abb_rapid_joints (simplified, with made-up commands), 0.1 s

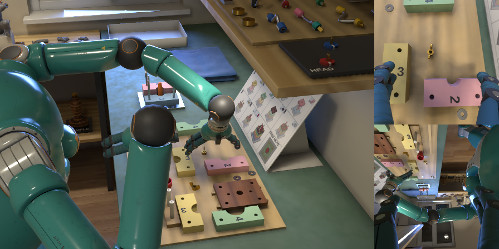R joints 41 67 39 128 132 -102 -105, 302 -244 332, 8 76 -64, -100 10 -1, 126, tips 0 -75 146, 12 74 147, -12 74 147. L joints 123 14 -114 52 -77 86 45, 597 46 68, 11 47 -87, 97 -24 -1, 126, tips 0 80 142, 12 -79 144, -12 -79 144. Torso joints 416. Base. Camera 115 -1049 877, 29 80 -52, 94 -34 0
T_ROB_R: MoveAbsJ [41.3,66.7,39.2,127.9,131.6,-101.5,-105.1], v10, fine, tool0;
T_ROB_R: g_MoveTo 126.1;
T_ROB_R: Set_thumb [0.0,-74.9,145.6];
T_ROB_R: Set_index [11.5,73.7,146.7];
T_ROB_R: Set_middle [-11.5,73.7,146.7];
T_ROB_L: MoveAbsJ [123.5,14.5,-113.8,51.8,-77.2,86.1,44.7], v10, fine, tool0;
T_ROB_L: g_MoveTo 126.1;
T_ROB_L: Set_thumb [0.0,79.9,142.3];
T_ROB_L: Set_index [11.5,-78.8,144.2];
T_ROB_L: Set_middle [-11.5,-78.9,143.8];
Set_torso [415.7];
Set_base [0.0,0.0,0.0];

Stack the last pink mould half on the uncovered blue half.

T_ROB_R: MoveAbsJ [41.2,66.6,39.3,127.8,131.6,-101.6,-105.1], v150, fine, tool0;
T_ROB_R: Set_index [11.5,73.6,146.8];
T_ROB_R: Set_middle [-11.5,73.6,146.8];
T_ROB_L: MoveAbsJ [123.4,14.4,-113.8,51.6,-77.2,86.2,44.6], v150, fine, tool0;
T_ROB_L: Set_thumb [0.0,80.1,142.2];
T_ROB_L: Set_index [11.5,-79.1,144.1];
T_ROB_L: Set_middle [-11.5,-79.0,144.2];
Set_base [7.0,-31.0,1.0];
